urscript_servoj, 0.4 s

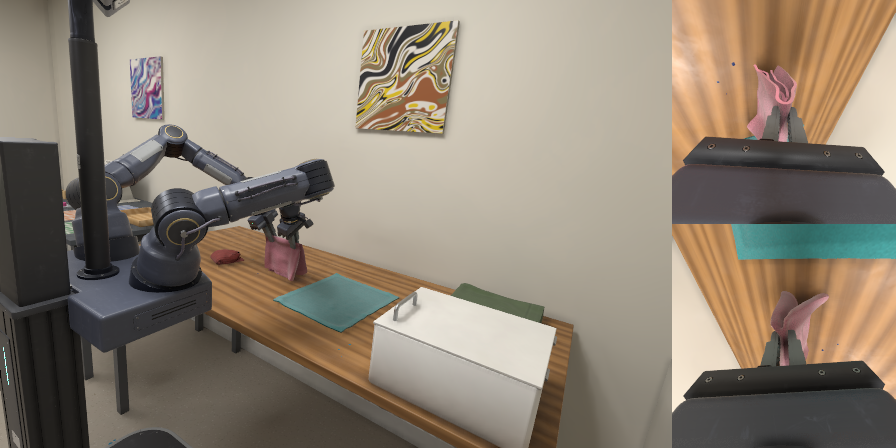R joints 25 63 52 90 -91 50 -29, 613 -98 147, 43 17 -89, -90 1 -43, 11. L joints 4 60 32 85 -78 39 -26, 617 18 147, 43 -18 -89, 90 -2 44, 11. Torso joints 593. Base. Camera -431 -942 550, 82 52 -23, 55 -83 8
servoj([0.4296, 1.1061, 0.9132, 1.5770, -1.5862, 0.8666, -0.5077]) # right
rq_move(230) # right
servoj([0.0662, 1.0508, 0.5610, 1.4802, -1.3530, 0.6831, -0.4607]) # left
rq_move(230) # left
set_torso([0.593])
set_base([0.000, 0.000, 0.0000])

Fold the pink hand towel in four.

servoj([0.4604, 1.0764, 0.8476, 1.7688, -1.9101, 0.7680, -0.1910]) # right
rq_move(236) # right
servoj([0.0184, 1.0045, 0.4409, 1.6735, -1.7520, 0.5524, -0.0151]) # left
rq_move(235) # left
set_torso([0.592])
set_base([0.000, 0.000, 0.0002])
